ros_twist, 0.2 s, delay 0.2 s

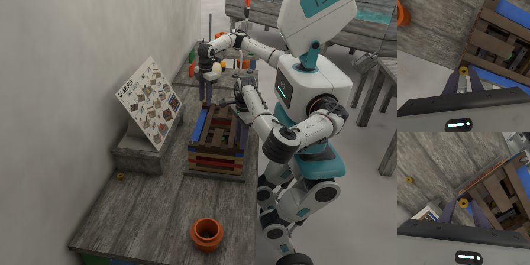R 451 -219 187, 0 0 -100, -52 86 0, 47. L 334 140 187, 0 0 -100, 28 -96 0, 29. Base. Camera 548 1055 900, -4 -81 -58, -100 5 -1

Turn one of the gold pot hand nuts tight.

right_twist: {linear: {x: 0.000, y: 0.000, z: 0.000}, angular: {x: 0.00, y: 0.00, z: 0.00}}
right_gripper: {position: 0.014}
left_twist: {linear: {x: 0.000, y: 0.000, z: 0.000}, angular: {x: 0.00, y: 0.00, z: 0.00}}
left_gripper: {position: 0.015}
cmd_vel: {linear: {x: 0.000, y: 0.000}, angular: {z: 0.00}}
